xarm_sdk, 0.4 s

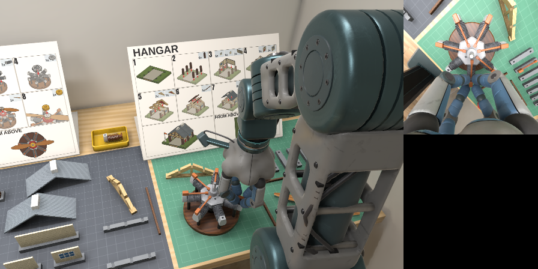R 428 -189 95, -1 1 -100, 1 -100 -1, 11, tips 0 -14 158, 15 0 157, 0 16 158, -15 0 158. Base. Camera 74 101 688, 65 -33 -68, -42 -91 5
arm.set_servo_cartesian([428.3, -189.4, 95.0, -179.6, 0.6, 0.3])
arm.set_gripper_position(57)
arm.move_thumb(0.0, -14.1, 158.0)
arm.move_index(15.3, 0.0, 157.2)
arm.move_middle(0.0, 15.6, 157.8)
arm.move_ring(-15.3, 0.0, 157.6)
base.move(0.0, 0.0, 0.0)

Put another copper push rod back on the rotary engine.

arm.set_servo_cartesian([428.4, -189.3, 89.5, -179.6, 0.6, 1.1])
arm.set_gripper_position(0)
arm.move_thumb(0.0, -10.7, 156.0)
arm.move_index(10.4, 0.0, 154.8)
arm.move_middle(0.0, 10.4, 155.6)
arm.move_ring(-9.8, 0.0, 154.5)
